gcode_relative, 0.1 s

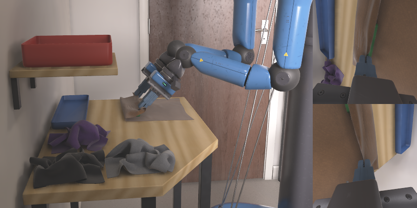R 512 -119 39, 67 0 -74, 74 -1 67, 2. L 513 61 38, 67 0 -74, -74 0 -67, 2. Base. Camera 638 1354 402, -13 -96 -27, -99 13 0

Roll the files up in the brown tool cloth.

T1 G91 G1 X0.1 Y0.0 Z-0.3 A0.0 B0.0 C0.0 S17.9
T2 G91 G1 X-0.6 Y-0.1 Z-0.5 A0.0 B0.0 C0.0 S18.0
